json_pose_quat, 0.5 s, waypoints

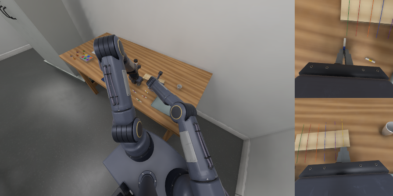R 536 366 30, 64 15 -75, 23 -97 0, 0. L 419 514 25, 25 5 -97, 21 -98 0, 6. Camera 26 51 699, 41 37 -83, 67 -74 0
{"right": {"position": [0.536, 0.366, 0.030], "rotation": [0.038, -0.930, -0.108, -0.350], "gripper": 0.000}, "left": {"position": [0.419, 0.514, 0.025], "rotation": [0.012, -0.986, -0.106, -0.129], "gripper": 0.006}}

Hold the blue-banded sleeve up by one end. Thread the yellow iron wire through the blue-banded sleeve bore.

{"right": {"position": [0.526, 0.365, 0.093], "rotation": [0.057, -0.922, -0.156, -0.350]}, "left": {"position": [0.416, 0.516, 0.096], "rotation": [0.044, -0.990, 0.014, -0.130]}}
